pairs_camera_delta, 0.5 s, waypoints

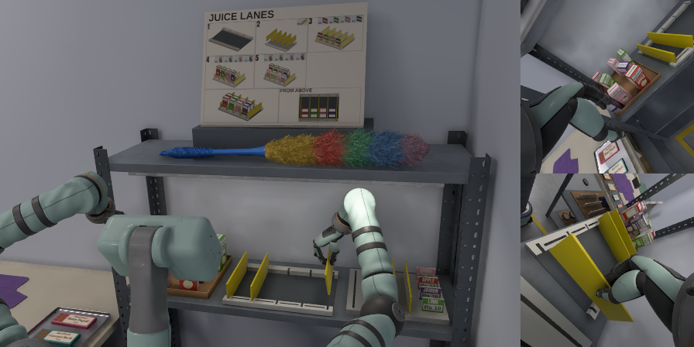R 187 241 1167, 21 86 46, -96 9 26, 1, tips 13 32 104, 18 45 106, 4 46 105. L -331 181 1045, 4 96 28, -24 28 -93, 48, tips 12 -9 104, 17 -70 105, 4 -70 105. Base. Camera 648, -4 -96 -29

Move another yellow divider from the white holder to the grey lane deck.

R: position x=-109 y=+4 z=+12 rotation rx=-1.7 ry=+1.3 rz=-4.1 grip=-1 thumb thumb_x=+1 thumb_y=+11 thumb_z=-4 index index_x=-1 index_y=-8 index_z=-3 middle middle_x=+0 middle_y=-3 middle_z=-1 | L: position x=+0 y=+0 z=-1 rotation rx=+0.3 ry=+0.5 rz=+0.0 grip=+1 thumb thumb_x=+0 thumb_y=+0 thumb_z=+0 index index_x=+0 index_y=+0 index_z=+0 | base forward=+0 left=+0 turn_left=+0.0
